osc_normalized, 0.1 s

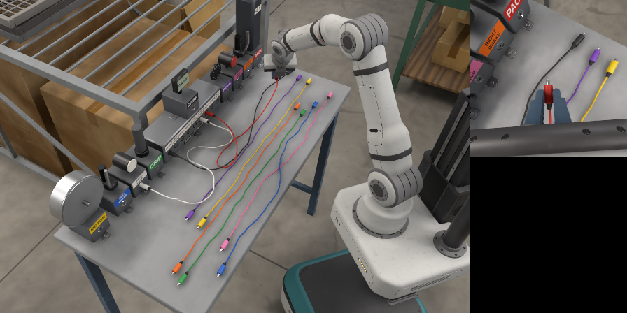R 153 -627 926, -10 -41 -90, -97 25 0, 12. Base. Camera 711 588 1956, -21 -63 -75, -95 31 0

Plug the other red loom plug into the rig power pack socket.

[-0.019, -0.064, 0.008, 0.000, -0.002, 0.105, 1.00, 0.000, 0.000, 0.000]
